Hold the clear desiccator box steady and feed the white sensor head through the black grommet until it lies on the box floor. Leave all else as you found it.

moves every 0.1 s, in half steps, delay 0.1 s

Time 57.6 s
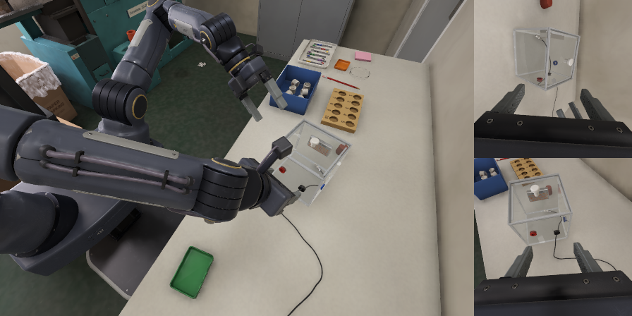C552 R526604315554570546565500424070e422532289 L522593361557564448547423457096e441565452

hold
hold
hold
hold
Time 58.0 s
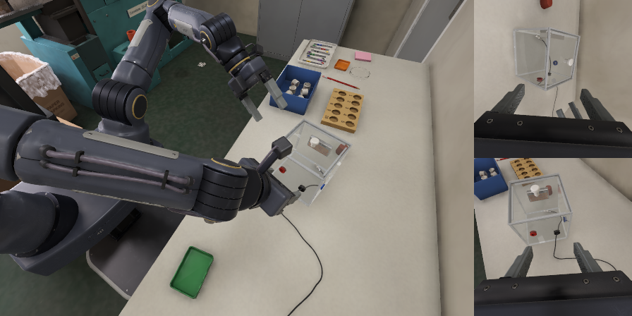C552 R526604315554570546565500424070e422532289 L522593361557564448547423457096e441565452

hold
hold
hold
hold
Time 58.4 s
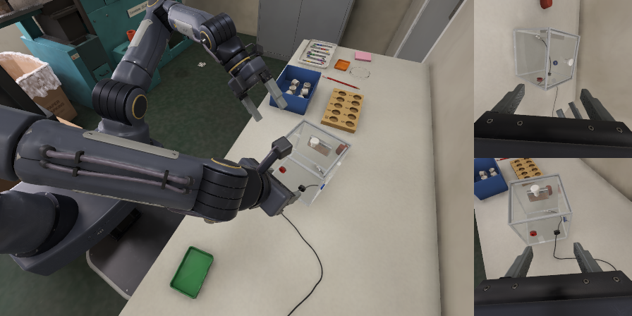C552 R526604315554570546565500424070e422532289 L522593361557564448547423457096e441565452

done
